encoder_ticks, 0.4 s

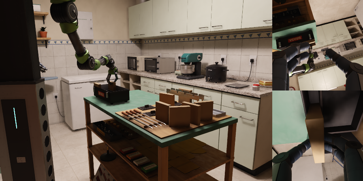R joints 19 28 69 -17 -60 -131, 685 -427 124, 19 15 -97, -52 86 3, 19, tips 0 -19 145, 12 18 147, -12 18 146. L joints -12 -29 141 0 -36 -131, 440 78 290, 53 -60 -60, 85 41 34, 33, tips 0 26 146, 12 -25 147, -12 -25 147. Torso joints 792. Base. Camera -1233 -613 440, 98 -2 -20, -2 -100 -2
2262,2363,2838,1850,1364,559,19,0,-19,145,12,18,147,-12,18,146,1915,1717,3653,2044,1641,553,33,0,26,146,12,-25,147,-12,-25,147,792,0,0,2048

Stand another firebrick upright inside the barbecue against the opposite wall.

2263,2365,2833,1851,1366,559,23,0,-22,145,12,20,147,-12,20,146,1915,1717,3653,2044,1641,553,33,0,26,146,12,-24,146,-12,-24,146,792,0,0,2048
